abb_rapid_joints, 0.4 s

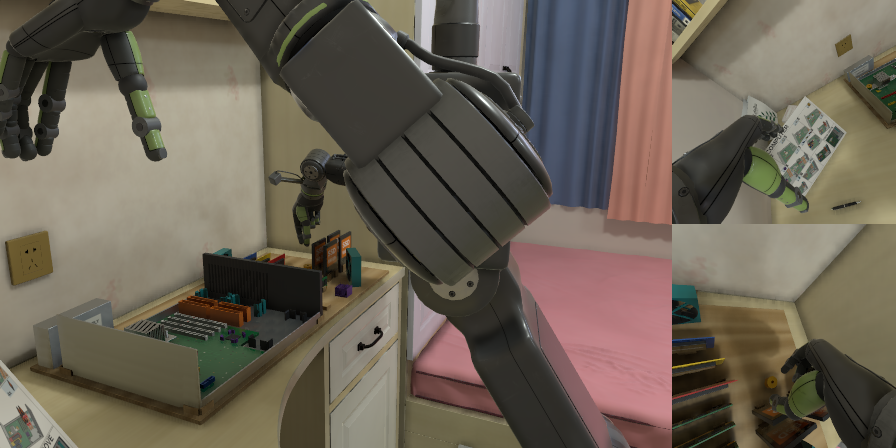R joints 12 55 -2 86 33 -81 53, 443 -557 106, -8 13 -99, 56 -81 -16, 21, tips 15 22 124, 15 72 125, 6 43 74, -10 40 66, -21 39 60. L joints 89 104 -40 120 104 -96 21, 284 428 474, 0 -2 -100, -100 0 0, 96, tips 15 12 123, 21 -106 124, 4 -106 125, -13 -107 122, -28 -104 102. Torso joints 458. Base. Camera -54 852 531, 27 -93 -25, -96 -28 -1
T_ROB_R: MoveAbsJ [12.0,55.3,-1.6,86.5,32.8,-81.4,53.2], vmax, fine, tool0;
T_ROB_R: g_MoveTo 21.1;
T_ROB_R: Set_thumb [14.8,21.7,124.4];
T_ROB_R: Set_index [15.1,72.5,125.5];
T_ROB_R: Set_middle [6.3,43.2,74.3];
T_ROB_R: Set_ring [-9.7,40.0,66.3];
T_ROB_R: Set_little [-21.4,38.9,59.6];
T_ROB_L: MoveAbsJ [88.6,104.0,-40.4,120.0,104.1,-95.6,21.3], vmax, fine, tool0;
T_ROB_L: g_MoveTo 96.0;
T_ROB_L: Set_thumb [15.1,12.0,123.1];
T_ROB_L: Set_index [21.1,-105.7,124.2];
T_ROB_L: Set_middle [4.0,-106.2,125.3];
T_ROB_L: Set_ring [-12.5,-106.9,121.5];
T_ROB_L: Set_little [-28.1,-104.4,102.2];
Set_torso [457.7];
Set_base [0.0,0.0,0.0];

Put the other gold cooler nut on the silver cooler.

T_ROB_R: MoveAbsJ [12.3,55.4,-1.3,82.2,33.6,-79.0,50.8], vmax, fine, tool0;
T_ROB_R: Set_thumb [15.0,22.1,124.4];
T_ROB_R: Set_index [15.3,71.7,124.6];
T_ROB_R: Set_middle [6.1,43.1,74.0];
T_ROB_R: Set_ring [-9.7,39.9,66.3];
T_ROB_R: Set_little [-21.5,38.9,60.0];
